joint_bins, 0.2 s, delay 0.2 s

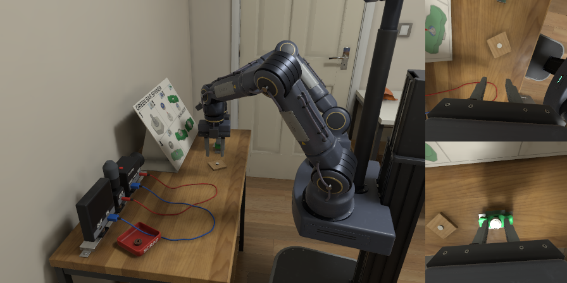R joints 1 43 24 85 -39 67 -154, 523 -119 48, 0 0 -100, 20 -98 0, 34. L joints -8 30 17 94 -29 68 -37, 462 104 103, 0 0 -100, -96 -27 0, 42. Torso joints 411. Base. Camera 118 1050 631, 32 -84 -43, -94 -34 -1

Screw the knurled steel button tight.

128 128 128 128 128 128 128 44 128 128 128 128 128 128 128 97 128 128 128 128
